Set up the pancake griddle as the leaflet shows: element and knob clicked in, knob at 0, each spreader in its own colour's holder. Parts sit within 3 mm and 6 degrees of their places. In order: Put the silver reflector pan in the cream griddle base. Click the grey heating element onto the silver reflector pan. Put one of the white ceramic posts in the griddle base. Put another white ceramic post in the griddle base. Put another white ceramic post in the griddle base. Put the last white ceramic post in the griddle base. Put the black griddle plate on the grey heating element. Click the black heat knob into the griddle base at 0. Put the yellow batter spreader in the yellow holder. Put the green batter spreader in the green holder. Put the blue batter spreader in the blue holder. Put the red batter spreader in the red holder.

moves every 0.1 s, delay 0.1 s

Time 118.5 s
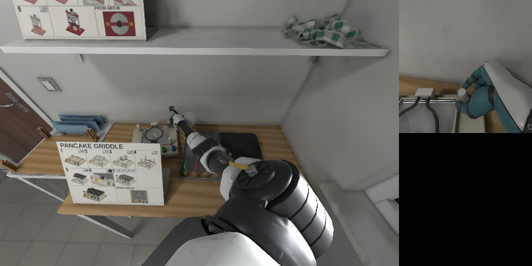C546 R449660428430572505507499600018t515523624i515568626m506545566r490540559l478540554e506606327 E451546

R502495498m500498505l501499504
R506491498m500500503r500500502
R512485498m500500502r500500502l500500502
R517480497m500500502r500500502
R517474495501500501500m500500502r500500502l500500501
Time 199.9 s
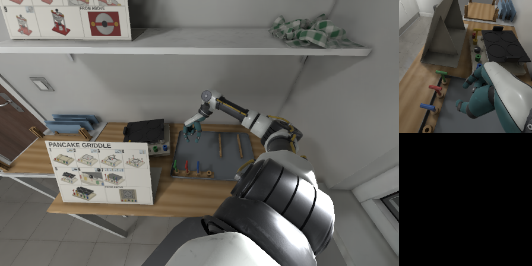C546 R489634366500586448403513521016t515525624i515568625m507544574r490540566l478539559e566587329 E451546

R475510477501521505500
R477513476501519507500
R479516476501515508500
R483519479501509506500
R487519484501504503500
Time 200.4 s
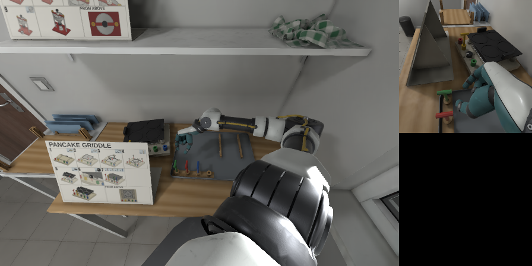C546 R476640356476585454414504551016t515525624i515568625m507544574r490540566l478539559e576581325 E451546

R492512492
R496504496500501500500
hold
hold
hold
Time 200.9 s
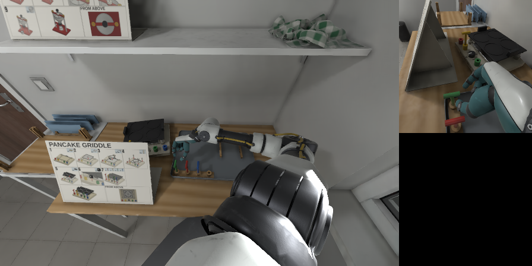C546 R473646352472585455416501555016t515525624i515568625m507544574r490540566l478539559e575593319 E451546

R497506496
R495513493
R493518490
R493519490
R493517490501499500500
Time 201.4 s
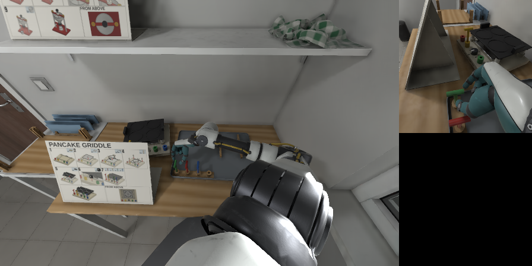C546 R471651349472585455416501555016t515525624i515568625m507544574r490540566l478539559e573601314 E451546

R494514492
R496510494
R497506495
R498503497
hold
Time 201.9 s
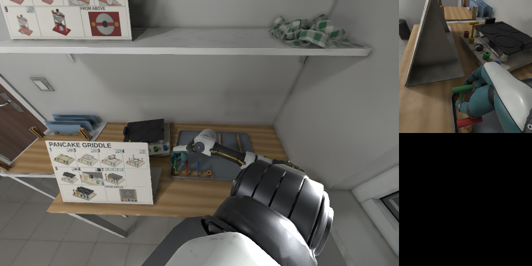C546 R470657346472585455416501554016t515525624i515568625m507544574r490540566l478539559e568610307 E451546

hold
hold
R498498499t500504500i500496500
R497497499500501500500
Ri500496500
Rt499503500i500496500
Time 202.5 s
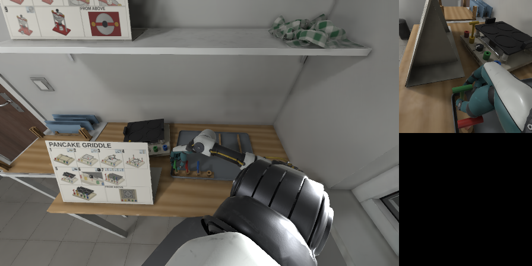C546 R469657346472585456416501555011t516528624i515566625m507544574r490540566l478539559e568611306 E451546

Rt499503500i500496500
Ri500496500
Rt500503500i500495500
Rt500503500i500495500
Rt500504500i500495500
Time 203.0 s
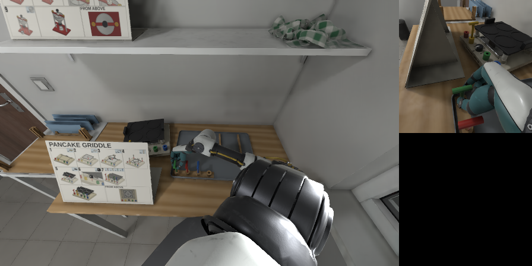C546 R469657346472585456416501555005t515532624i516560625m507544574r490540566l478539559e568611306 E451546

Rt500504500i501495500
Rt500499500i500498500
R499499499t501505499i501494498m500500499r500500499l501500500
Rt501510497i502490496m500500497r500500497l501501498
Rt501514495i502489495
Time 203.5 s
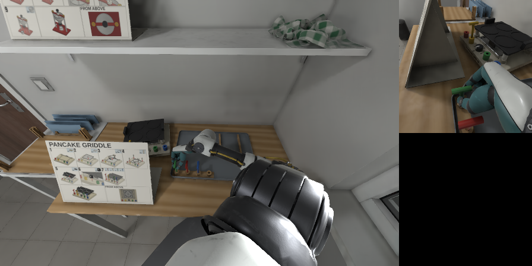C546 R469657346472585456416501555001t515533625i516555626m507544574r490540566l478539559e568611306 E451546

Rm500500497r500500497l501500497
R499496499t501513496i502488496m500500497r500500497l501500498
R499490499m500500497r500500497l500500498
R499484499m500500497r500500497l500500498
R500478498
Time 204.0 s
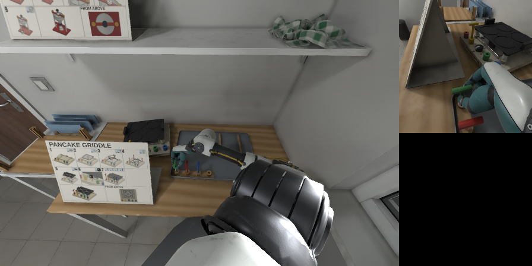C546 R469656346472585456416501555000t515535624i517555626m507544569r490540561l479540555e569610307 E451546

R496474501m500500497r500501497l500501498
R489469508499499500500
R479468518499497501500t502513496m500500497l500501498
R471470528499496500500
R464475535500495500500m500501498r499501499l500501498
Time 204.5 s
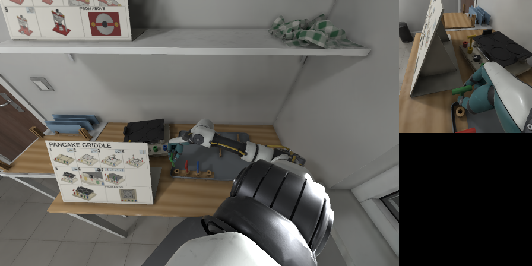C546 R465643349472585455416501554000t515535624i517554626m507544565r490541558l479541553e567605315 E451546

R459479540500494500500
R457484541500492500500
R458489539500492500500m500500499r500502499
R463494534500492500500
R469499528500494500500
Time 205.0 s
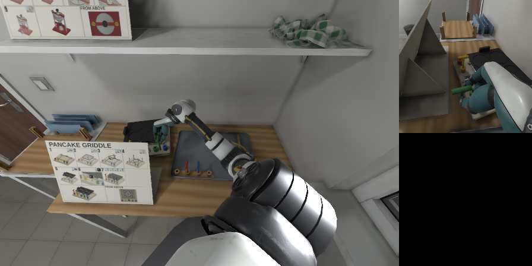C546 R447634368477584450410501543000t515535624i517555626m507545563r490542556l478542551e530613323 E451546

R476505521500495500500
R483510515501497500500
R490514509
R497518503501500500500
R500516499
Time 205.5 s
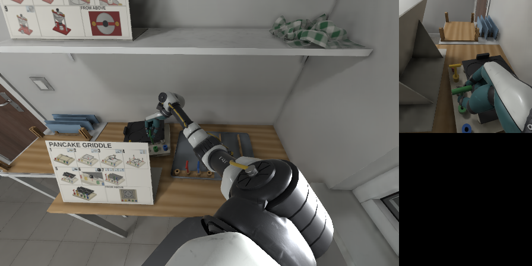C546 R435638379481583448407501536000t515535624i517555626m507545563r490543556l478542551e508606328 E451546

hold
hold
hold
hold
Rt503513496
R501498498
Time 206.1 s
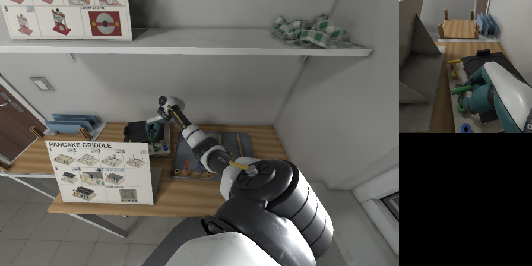C546 R435642379481583448407501536000t515535624i517555626m507545563r490543556l478542551e507606327 E451546

hold
hold
hold
hold
R501500498502502500500
R502501498503503500500
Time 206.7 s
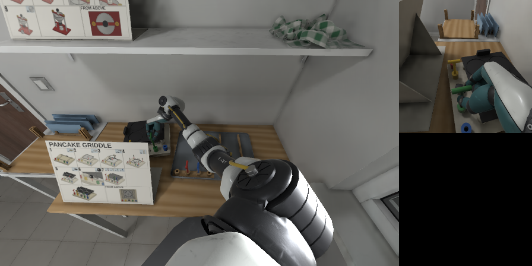C546 R435642379481584448407501536000t516535624i517554626m507545563r490543556l478542551e507606327 E451546

R503503498
R501503498
R500504498
R500505498
R500504499
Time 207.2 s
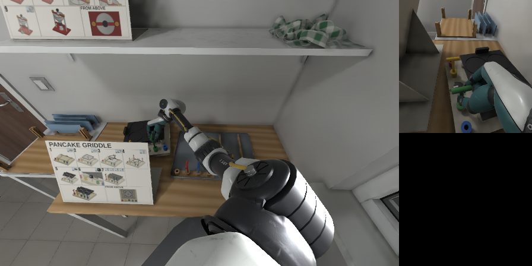C546 R436645379480585451408500538000t516535624i517554626m507545563r490543556l478542551e509608326 E451546

R500504499
R501498498
R501497498
hold
hold
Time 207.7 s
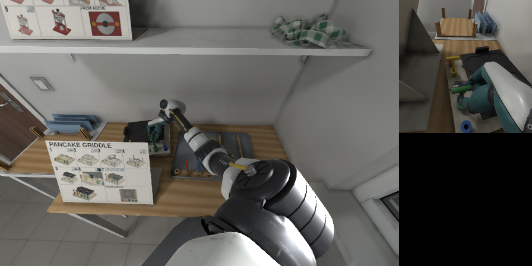C546 R436645379480585451408500538000t516535624i517554626m507545563r490543556l478542551e509608326 E451546

hold
hold
R500494498
R500492498
R500493499
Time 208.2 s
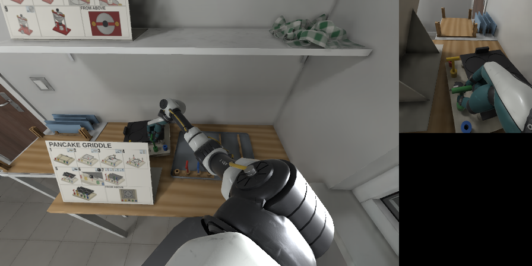C546 R436645379480585451408500538000t516535624i517554626m507545563r490543556l478542551e509608326 E451546

hold
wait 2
R500497498501499500500
R499497498502498500500
R499499498502497500500
R499502498
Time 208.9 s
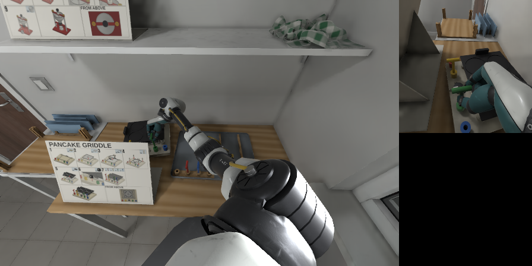C546 R436643379481585452407500537000t516535624i517554626m507545563r490543556l478542551e509608326 E451546

R500503498
R500504499
R500504499
R500504498
R500498498
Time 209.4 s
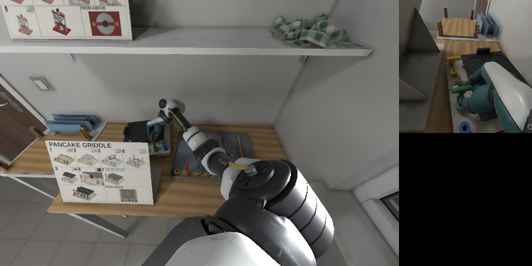C546 R436645379481586452406499535000t517535624i517554626m507545563r490543556l478542551e508608326 E451546

hold
hold
hold
hold
hold
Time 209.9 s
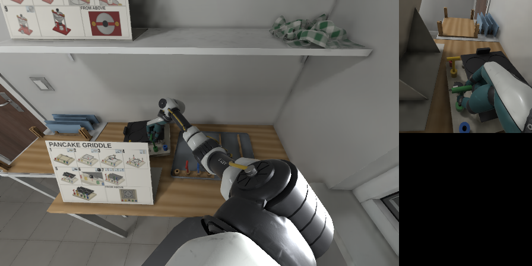C546 R435645379481586452406500535000t517535624i517554626m507545563r490543556l478542551e508607326 E451546

R501495498
R501492498
hold
R500496498
Rt500514495
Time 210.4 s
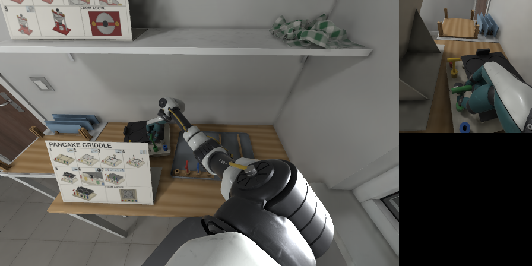C546 R436644379481586452406500535000t516535624i517554626m507545563r490543556l478542551e508608326 E451546

hold
hold
R501498498500500501500t501513496
R502498498501500502500
R503499498502499502500
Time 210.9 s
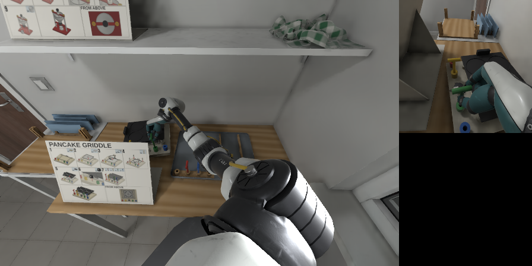C546 R436644379481586452406499535000t515535624i517555626m507545563r490543556l478542551e508608326 E451546

R502501498
R501503498500500501500
R500504498
R500504499
R500504499
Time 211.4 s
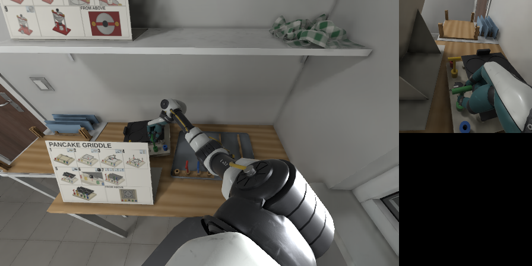C546 R436645379479586453406497535000t515535624i517554626m507545563r490543556l478542551e510609326 E451546

R500498498
hold
hold
hold
hold
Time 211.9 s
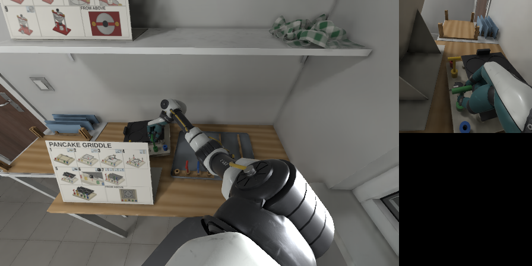C546 R436645379479586453406497535000t516535624i517554626m507545563r490543556l478542551e510609326 E451546

hold
R500496498
R500494499t502513496
R500494499
hold
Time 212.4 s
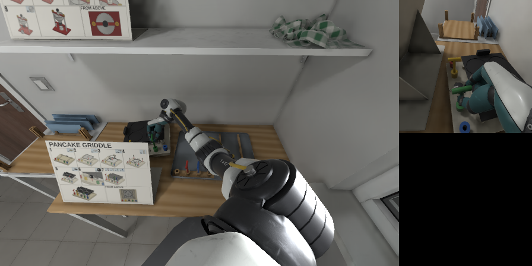C546 R436644379479586453406497535000t516535624i517554626m507545563r490543556l478542551e510609326 E451546

hold
hold
R501498498500500499500
R501498498499501498500
R500498498498502498500
R500498499498502498500
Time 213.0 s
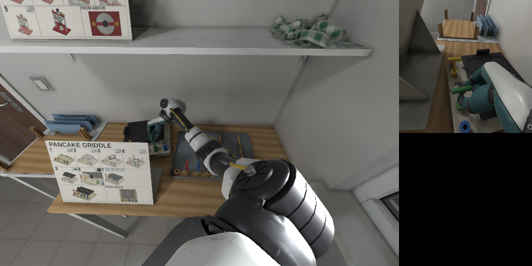C546 R436644379480585452407498536000t516535624i517554626m507545563r490543556l478542551e510608326 E451546

R500499499499501498500
R500501499
R500503498
R500504499
R501504498
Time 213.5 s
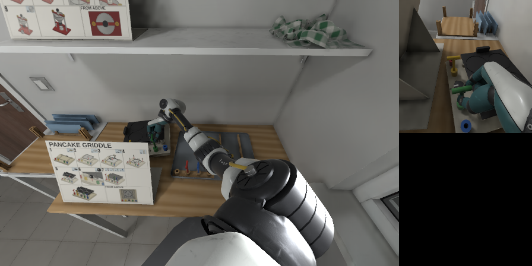C546 R436645379481585451407501537000t516535624i517554626m507545563r490543556l478542551e509608326 E451546

R500498498
R501498498
hold
hold
hold
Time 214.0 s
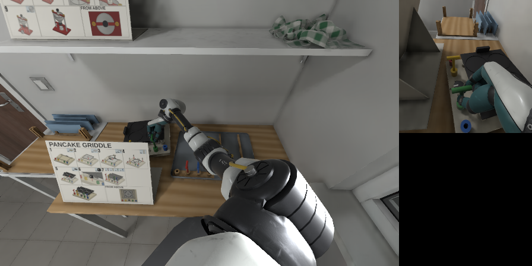C546 R436645379481585451407501537000t516535624i517554626m507545563r490543556l478542551e509608326 E451546

hold
R500497498
hold
R499497498
R498497498
hold
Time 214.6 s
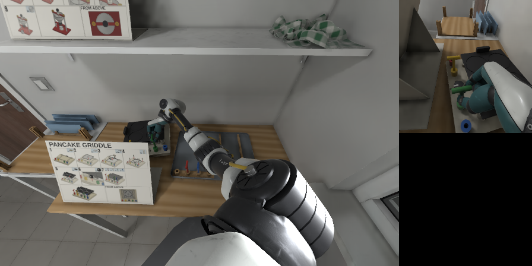C546 R436645379481585451407501537000t516535624i517554626m507545563r490543556l478542551e509608326 E451546

R499498498
hold
R500498498
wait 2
R500498498
R500499498
R500501498
R500502498
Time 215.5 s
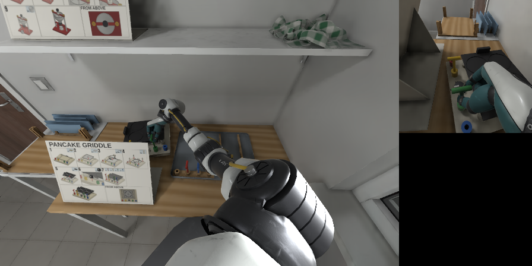C546 R436645378481585451407501537000t516535624i517554626m507545563r490543556l478542551e508608326 E451546

R500503498
R500504498
R500504498
R500504499
R500504499
